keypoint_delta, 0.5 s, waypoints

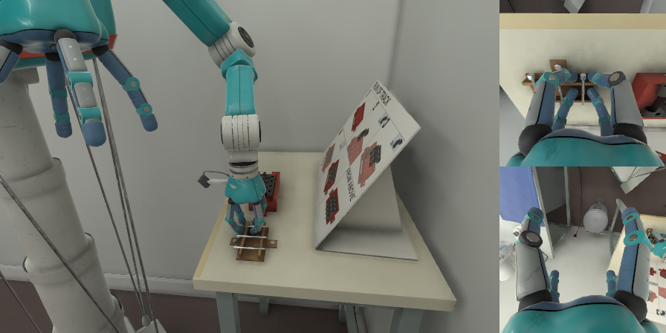R -172 86 280, 3 97 -22, 77 12 63, 126, tips 0 -73 123, 72 0 123, 0 72 123, -72 0 123. L -25 404 552, 1 100 0, -59 0 80, 26, tips 0 19 123, 20 0 123, 0 -20 123, -19 0 123. Base. Camera 426, -2 43 90, 100 5 0

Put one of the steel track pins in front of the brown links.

R500500500i500500500 L500500500509500488492500510t500495500i492500500m500509500r508500500
